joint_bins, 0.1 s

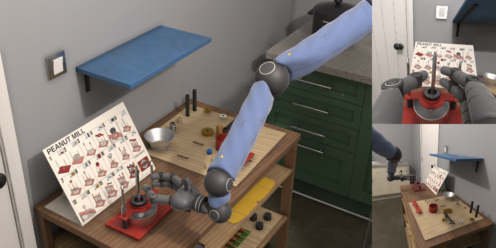R joints 64 7 -100 47 -51 -100 -101, 1030 -203 970, 62 -79 -1, -79 -62 0, 26, tips 0 -25 177, 15 23 178, -15 23 178. Torso joints 919. Base. Camera 1410 1324 2129, -27 -82 -51, -95 32 -1

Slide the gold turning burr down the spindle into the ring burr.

125 135 138 141 128 123 133 82 128 121 128 128 135 128 128 135 128 128 128 128 128
